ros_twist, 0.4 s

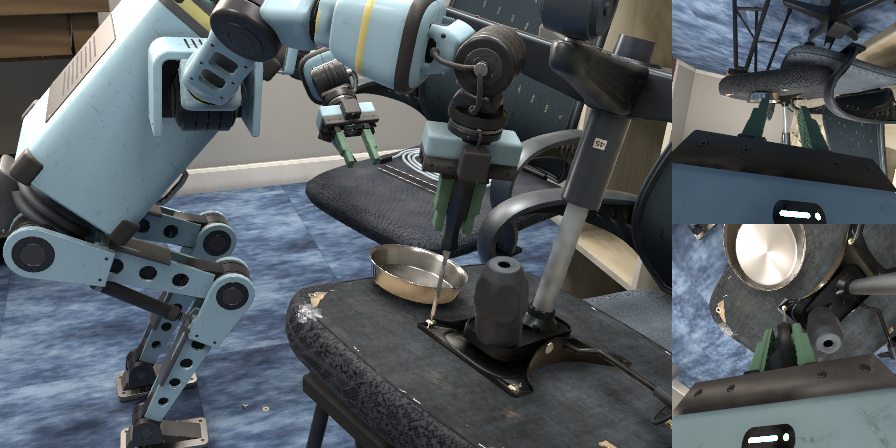R 371 -718 814, -9 8 -99, 95 -28 -11, 26. L 419 -227 707, 4 -87 -50, 100 5 0, 40. Camera -22 -1484 1227, 27 86 -44, 96 -29 1

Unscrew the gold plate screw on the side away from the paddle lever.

right_twist: {linear: {x: -0.008, y: 0.000, z: 0.000}, angular: {x: 0.20, y: -0.11, z: 1.92}}
right_gripper: {position: 0.000}
left_twist: {linear: {x: 0.000, y: 0.000, z: 0.000}, angular: {x: 0.00, y: 0.00, z: 0.00}}
left_gripper: {position: 0.040}
